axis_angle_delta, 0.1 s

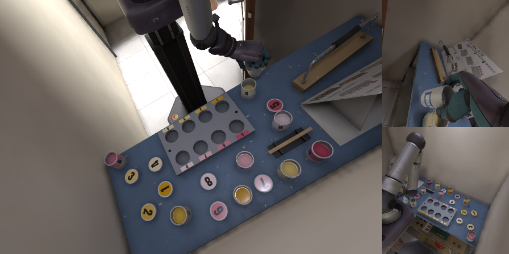R 339 204 136, 6 18 -98, 45 87 18, 44, tips 14 15 125, 24 75 126, 6 73 125, -9 40 60, -20 38 54. Base. Camera 733 -88 697, -47 -2 -88, 43 87 -25

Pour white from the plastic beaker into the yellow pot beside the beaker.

position: 0.3 -0.4 -0.7; rotation: 0.78 0.62 0.00 11.8; gripper: 3.0; thumb: 0.4 3.7 -1.0; index: -0.2 -1.9 -0.4; middle: -0.1 -1.8 -0.6; ring: 0.0 0.0 0.0; little: 0.0 0.0 0.0
base: 0.0 0.0 0.0
